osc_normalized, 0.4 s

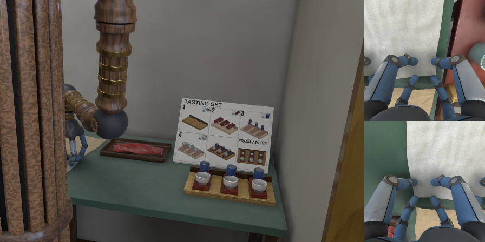R 473 105 22, 0 0 -100, 70 71 0, 55, tips 0 -38 179, 38 0 179, 0 37 179, -37 0 179. L 470 285 24, 0 0 -100, -71 70 0, 56, tips 0 38 179, 37 0 179, 0 -38 179, -38 0 179. Base. Camera -776 -558 617, 95 14 -28, 17 -98 6

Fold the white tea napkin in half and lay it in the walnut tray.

[0.001, 0.001, -0.030, 0.000, 0.000, 0.000, 0.43, 0.000, 0.000, 0.000, 0.000, 0.000, 0.000, 0.000, 0.000, 0.000, 0.000, 0.000, 0.000, -0.004, -0.003, -0.029, 0.000, 0.000, 0.000, 0.43, 0.000, 0.000, 0.000, 0.000, 0.000, 0.000, 0.000, 0.000, 0.000, 0.000, 0.000, 0.000, 0.000, 0.000, 0.000]
